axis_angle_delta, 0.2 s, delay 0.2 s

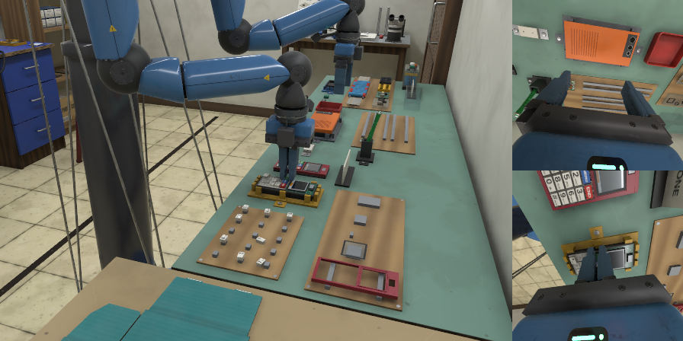R 375 -40 36, 1 -1 -100, 100 5 1, 8. L 406 383 137, 0 0 -100, 0 100 0, 94. Base. Camera 608 -871 440, -31 85 -42, 93 35 2

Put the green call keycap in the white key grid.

right position: 0.0 0.0 0.0; rotation: 0.40 0.92 -0.03 0.5; gripper: 2.3
left position: 0.2 0.0 0.0; rotation: 0.07 1.00 0.01 0.1
base: 0.0 0.0 0.0
